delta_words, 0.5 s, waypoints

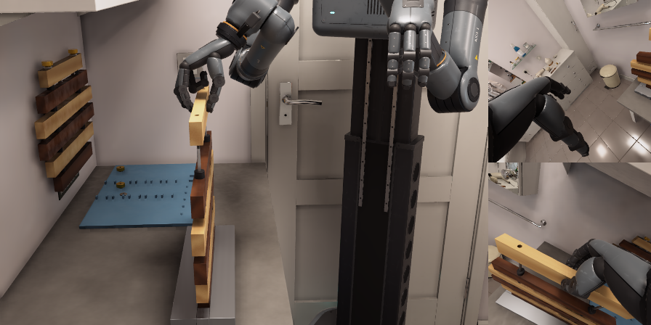R -89 240 1031, -1 97 -24, -100 -2 -3, 16, tips 17 31 123, 25 64 124, 6 64 124, -14 43 56. L 263 163 918, 0 100 0, 23 0 97, 96, tips 17 13 122, 29 -106 123, 6 -107 125, -18 -107 121. Camera 627, -1 33 94, 100 2 0

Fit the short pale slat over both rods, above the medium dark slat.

R down 12 tipaway 0 close 15t503525491i499486495m500488495r500500500 L right 1
